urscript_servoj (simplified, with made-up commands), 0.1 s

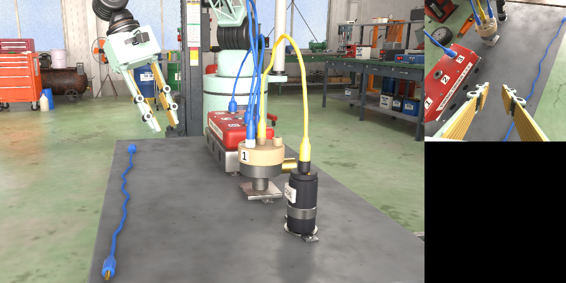R joints 40 43 104 41 42 88, 714 -373 127, 26 35 -90, 37 -90 -24, 41. Torso joints 146. Camera 1737 -433 331, -95 18 -25, 19 98 -1
servoj([0.6907, 0.7491, 1.8110, 0.7097, 0.7381, 1.5337])
rq_move(196)
set_torso([0.146])

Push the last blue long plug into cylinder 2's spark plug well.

servoj([0.6759, 0.7385, 1.8084, 0.4878, 0.6996, 1.8105])
